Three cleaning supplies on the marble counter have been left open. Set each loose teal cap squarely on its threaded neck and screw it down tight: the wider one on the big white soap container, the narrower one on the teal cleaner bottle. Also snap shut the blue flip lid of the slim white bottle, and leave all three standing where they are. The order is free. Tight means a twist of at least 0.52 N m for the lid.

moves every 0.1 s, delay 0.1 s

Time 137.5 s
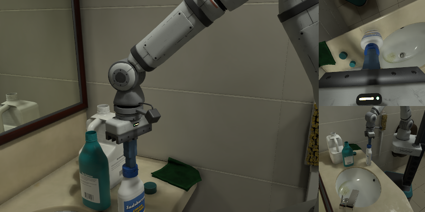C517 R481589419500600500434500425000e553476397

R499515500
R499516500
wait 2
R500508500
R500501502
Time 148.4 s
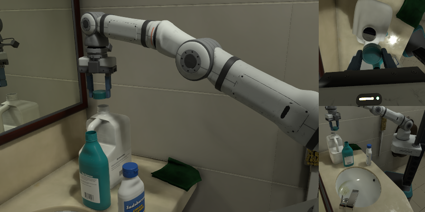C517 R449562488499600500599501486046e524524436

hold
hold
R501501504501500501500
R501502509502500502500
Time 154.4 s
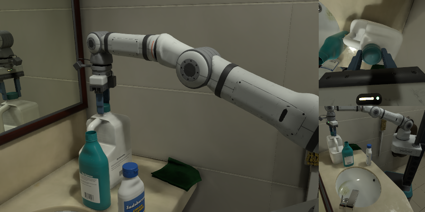C517 R450577497498600502517498598046e525528440

R498501500
hold
R499500500500500500500
hold
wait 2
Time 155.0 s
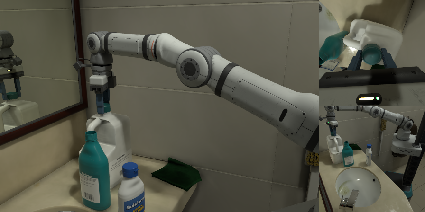C517 R450577497498600502517498598046e525528440

R499500500500500500516
hold
hold
hold
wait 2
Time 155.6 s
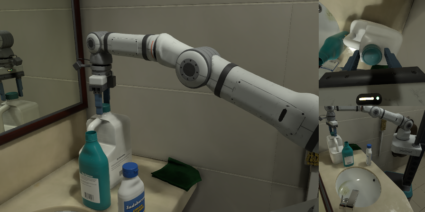C517 R450577497498600502517498598062e524528440

hold
hold
R500487500501500501500
R500474499501498502500
R503467497501488501500
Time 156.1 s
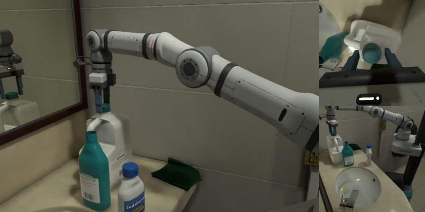C517 R449571497496600503516498599062e525528439

R507469495501478499500
R510482492501475499500
R513495489501476499500
R516501487501477499500
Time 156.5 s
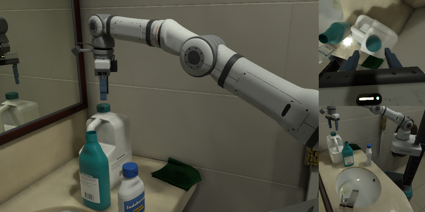C517 R453563494496600503482496598062e529515436

R515503488501477499500
R519504485501469500500
R525505480502460500500
R530507477503455499500
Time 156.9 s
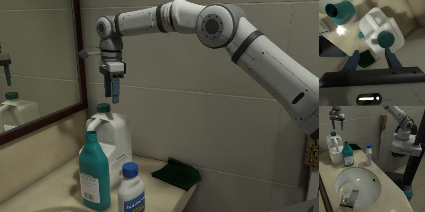C517 R462565487495600504439494579062e539498428

R529511477503453499500
R526517479503452499500
R523522481503452499500
R518528485504453498500
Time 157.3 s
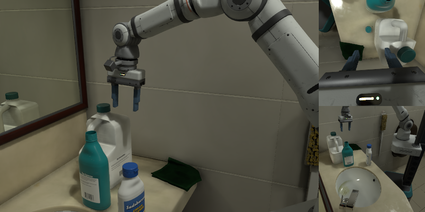C517 R473572477492600504402492519062e549486421

R512534490504453498500
R505537494504453498500
R501538498504453499500
R498539500505453499500
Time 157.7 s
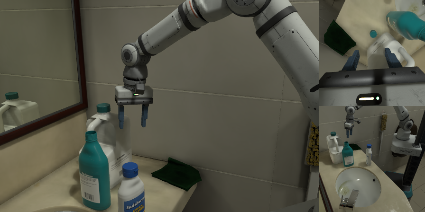C517 R477587474490599505413494450062e549487421

R496540502505454498500
R493545503504464499500
R492552504503476500500
R493555504502488500500
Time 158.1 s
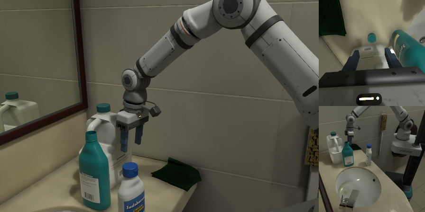C517 R474608476489599505451499413062e541495426

R493553503501496500500
R494542502
R496528502
R499514501
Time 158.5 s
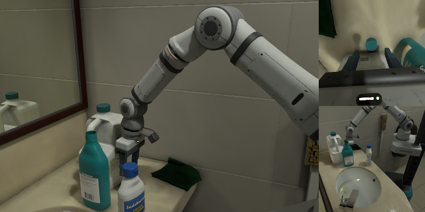C517 R472626477489599506455500411062e534505431

hold
hold
R500499500
hold
R499502501
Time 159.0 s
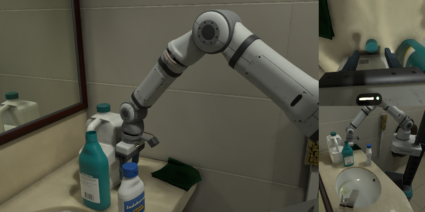C517 R472628477489599506454500411062e534506432

R499506501500500500491
R497513502
R496520502
R496523502
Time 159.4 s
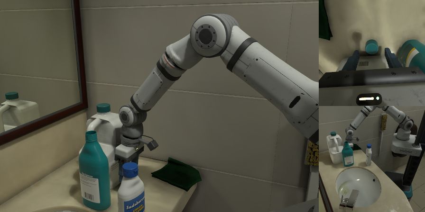C517 R471633478489599506454500411054e532510433

R497522502
R498517501500500500500
R498512501
R499506500
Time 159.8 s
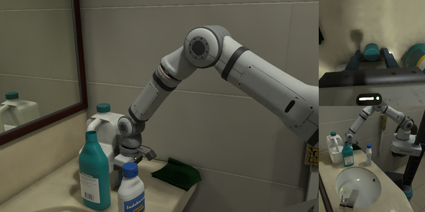C517 R470641478489599506454500411053e529516435

hold
hold
R501499500500500500484
hold
R500500500
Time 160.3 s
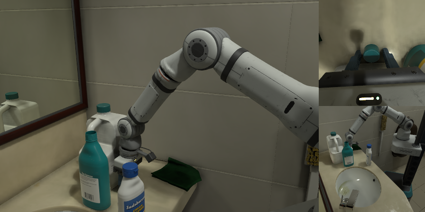C517 R470641478489599506454500411050e529516436

hold
hold
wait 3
R502501499499500498500
R504501498498500497500
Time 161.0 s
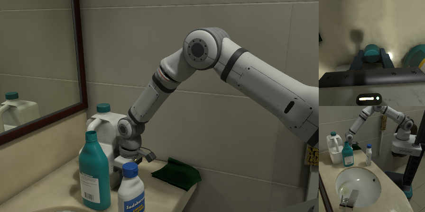C517 R470641478489599506454500411039e528516436

R506502497498500495500
R508503497497500494500
R507503497497500494500
R507502497498500495500
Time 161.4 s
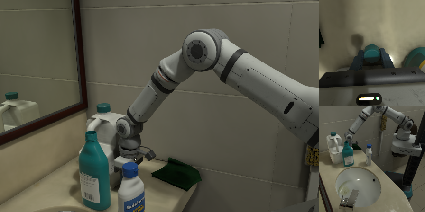C517 R472641477496600502454500411039e528518436

R504502498499500497500
hold
hold
R501502499500500499490
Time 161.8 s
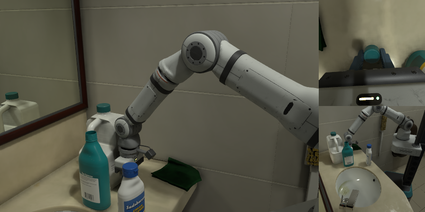C517 R473642476500600500454500411039e528518436

R501502499500500499490
R501502499500500500490
hold
R500502500
hold
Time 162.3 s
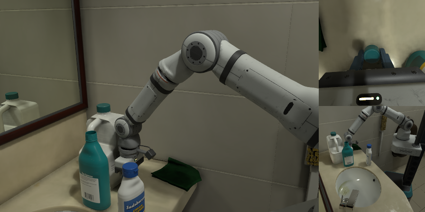C517 R473642476500600500454500411038e528518436

hold
R500491500
R500477500
R501459500
R502446499
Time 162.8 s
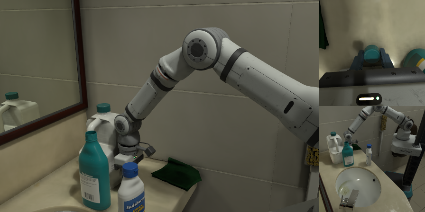C517 R473635476500600500454500411038e530512434

R503439498
R503437498500499499500
R502436499500494499500
R501438499500485499500
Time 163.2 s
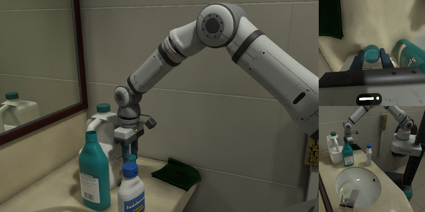C517 R474608476500600501456501410038e539498428

R500446497499471499500
R497453494499458499500
R492458490500452500500
R487461485500451500500
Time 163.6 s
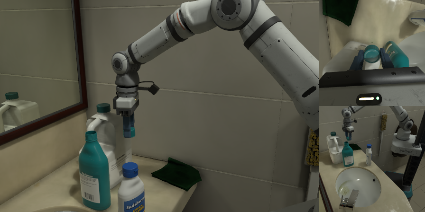C517 R473585474500600500504500400038e544491422

R481467479500451499500
R475475475500451499500
R471483472500451500500
R470490470500451500500
